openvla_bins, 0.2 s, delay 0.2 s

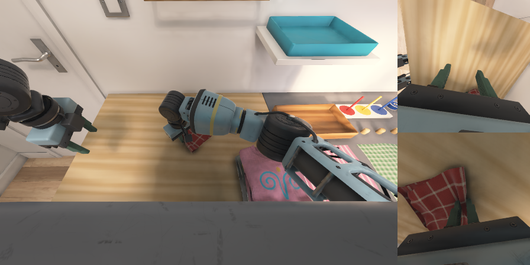R -65 24 617, 7 51 86, -75 59 -29, 14. L -326 20 416, 0 45 89, -1 -89 45, 59. Base. Head 0 55. Camera 533, 0 -57 -82

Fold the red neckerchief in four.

129 127 128 129 129 127 18 128 128 128 128 128 128 137 128 128 128 128 128
